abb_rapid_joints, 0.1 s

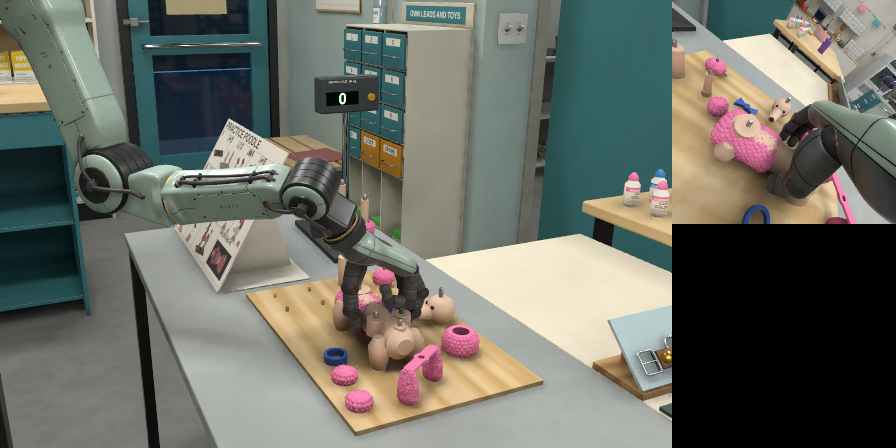R joints 40 15 84 26 -74 -47, 572 -285 841, 0 0 -100, 100 9 0, 62, tips 20 16 149, 31 96 150, 8 97 150, -13 49 79. Torso joints 718. Camera 206 -1209 1327, 29 90 -32, 95 -30 0
MoveAbsJ [40.3,15.5,84.2,26.5,-73.7,-47.3], vmax, fine, tool0;
g_MoveTo 61.6;
Set_thumb [19.7,15.7,148.5];
Set_index [30.5,96.1,149.8];
Set_middle [8.2,96.6,149.5];
Set_ring [-13.5,48.8,79.1];
Set_torso [717.7];

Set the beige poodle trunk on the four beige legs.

MoveAbsJ [40.3,15.4,84.3,26.5,-73.7,-47.3], vmax, fine, tool0;
g_MoveTo 60.7;
Set_thumb [19.7,18.0,148.5];
Set_index [30.5,94.7,149.8];
Set_middle [8.2,95.1,149.5];
Set_ring [-13.5,48.8,79.2];
